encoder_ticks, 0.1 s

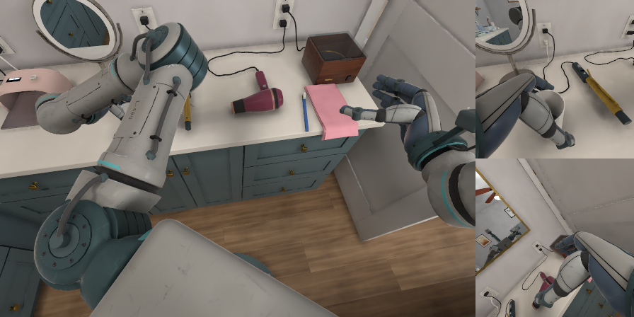R joints 142 68 47 142 16 38 -23, 489 -32 320, 31 91 -28, 95 -33 0, 93, tips 15 -10 122, 21 103 119, 4 105 123, -13 105 119, -28 101 98. L joints 103 9 -70 115 -84 109 68, 371 545 78, 39 -40 -83, -72 -70 -1, 93, tips 15 10 122, 21 -103 119, 4 -105 123, -13 -106 119, -28 -101 98. Torso joints 765. Camera 109 32 605, 44 24 -86, 48 -88 0
3662,2824,2584,3664,2235,2475,1785,93,15,-10,122,21,103,119,4,105,123,-13,105,119,-28,101,98,3224,2154,1257,3361,1091,3284,2827,93,15,10,122,21,-103,119,4,-105,123,-13,-106,119,-28,-101,98,765

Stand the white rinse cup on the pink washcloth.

3662,2825,2584,3664,2235,2475,1784,93,15,-10,122,21,103,119,4,105,123,-13,105,119,-28,101,98,3223,2162,1254,3355,1087,3286,2825,93,15,10,122,21,-103,119,4,-105,123,-13,-106,119,-28,-101,98,765
